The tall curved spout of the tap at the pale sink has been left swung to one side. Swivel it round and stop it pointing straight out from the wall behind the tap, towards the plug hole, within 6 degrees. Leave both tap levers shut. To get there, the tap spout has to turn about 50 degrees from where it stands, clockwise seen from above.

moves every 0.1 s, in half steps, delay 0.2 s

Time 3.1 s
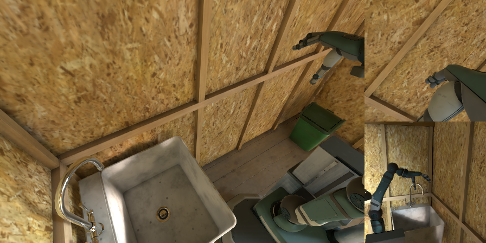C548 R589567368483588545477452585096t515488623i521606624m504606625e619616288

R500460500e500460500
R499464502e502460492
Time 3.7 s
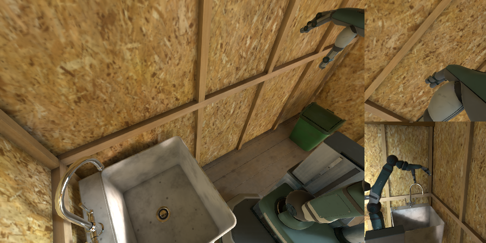C548 R589554368483588545477452585096t515488623i521606624m504606625e620603286

hold
hold
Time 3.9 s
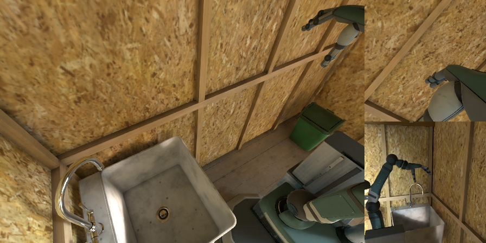C548 R589553368483588545477452585096t515488623i521606624m504606625e620602285

hold
hold
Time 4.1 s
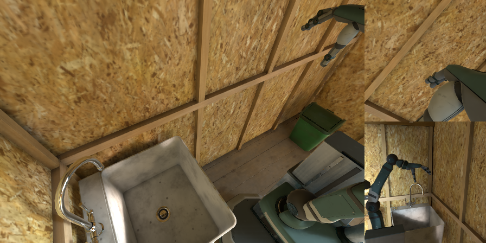C548 R589553368483588545477452585096t515488623i521606624m504606625e620602285

R486502508499498502500t500511501i500489501m500488500
R470508519497494505500t500508502i500495501m500497500
R444516534494490510500t500502501i500497501m500497500
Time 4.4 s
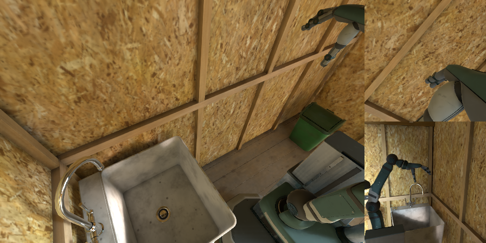C548 R589553368483588545477452585096t515488623i521606624m504606625e620602285

R422522543493488515500t500504500i500496500m500495500
R409528545493486515500t500503500i500496500m500495500
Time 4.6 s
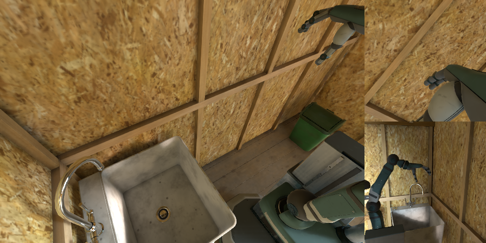C548 R587553369481588544476452585091t515494624i521599626m504600625e620601287

R404530542492486514500m500495500
R401532535491488515500t500505501i500498500
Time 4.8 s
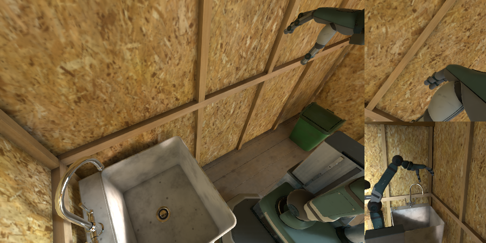C548 R578556374474588540475454585089t515495625i521598626m504599625e620601290

R397534530491488515500t501520501i500488501m500493500
R396534523492488514500t500504500i500497500m500498500
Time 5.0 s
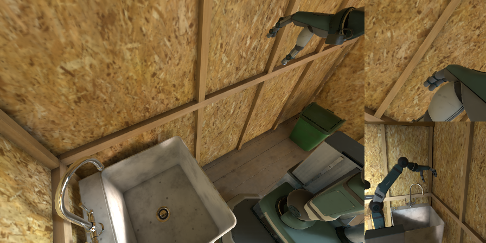C548 R567559379467588536472455585082t515498625i521595626m504596625e619600293

R397536519490488513500t500512500i500492501m500495500
R396538513490490513500t499489499i500506499m500503500
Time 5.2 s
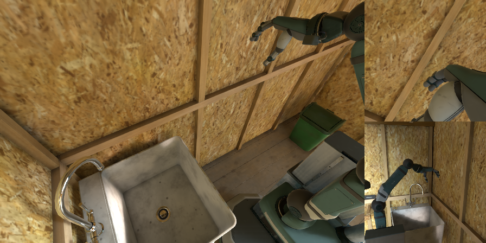C548 R559562382462587532472456585078t515501625i521594626m504595625e618600296

R393538509490490513500t500491499
R395540503490490513500
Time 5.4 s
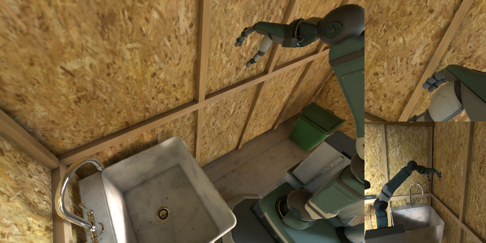C548 R545567385456586526469459586066t515509626i521589626m504591625e616600300

R397542500488490512500
R398542494488490512500
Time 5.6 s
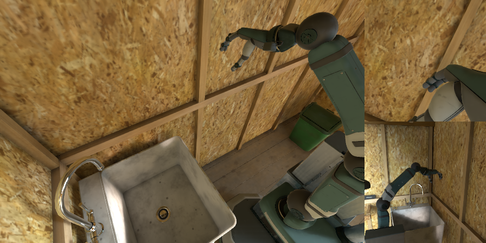C548 R536570386452585522468460586069t515506626i521590626m504592626e614600303

R398544491489490510500
R399544485488492509500
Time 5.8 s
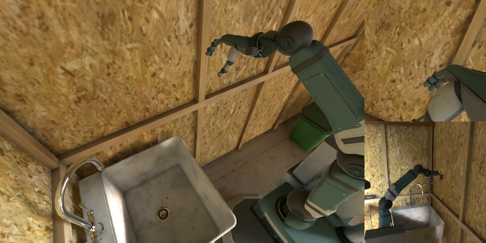C548 R525575386448584516466463586078t515500625i521594625m504594625e611600306

R401544481488492509500
R403546478489492510500
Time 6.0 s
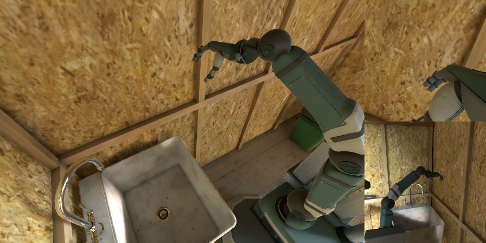C548 R511581385444582509464466587079t515500625i521594625m504594625e607601309

R404546473488492509500
R406546470488492509500
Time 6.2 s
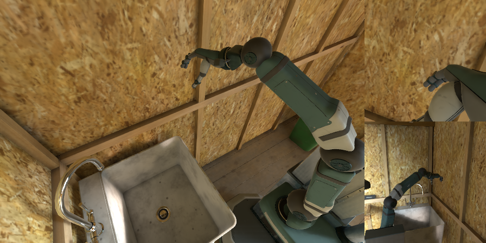C548 R500586384441581504462469587079t515500625i521594625m504594625e603601311

R405550467489492507500
R408550462489492507500
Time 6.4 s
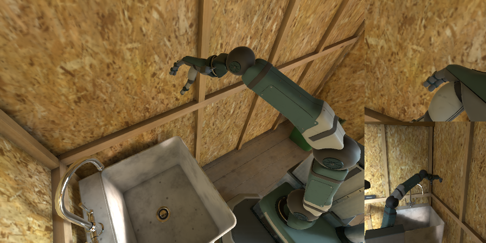C548 R489591381439579498461472588079t515500625i521594625m504594625e599602313

R409550460487494506500
R413552458487494506500
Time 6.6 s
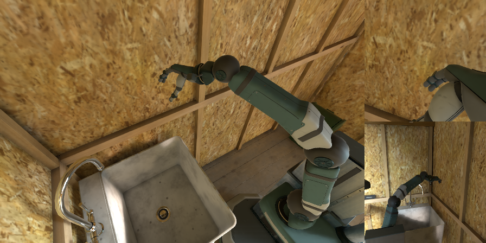C548 R479596377437577493459474588079t515500625i521594625m504594625e594604315

R415554455487494506500
R417554449487494506500
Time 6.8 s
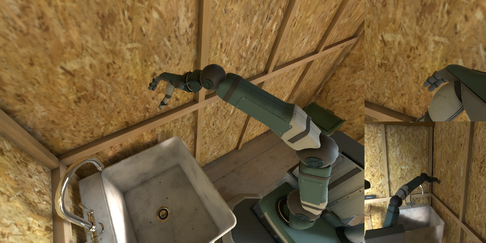C548 R471600374436576489458477588079t515500625i521594625m504594625e588605316

R419554448489494507500
R420554446488494504500
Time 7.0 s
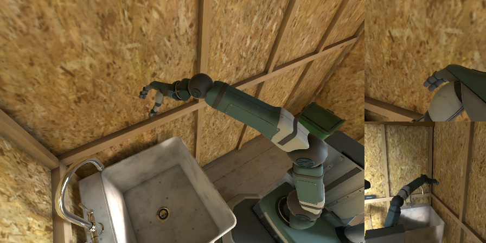C548 R459608368434573482456481588079t515500625i521594625m504594625e583607317

R422556443488494504500
R425558439488494504500
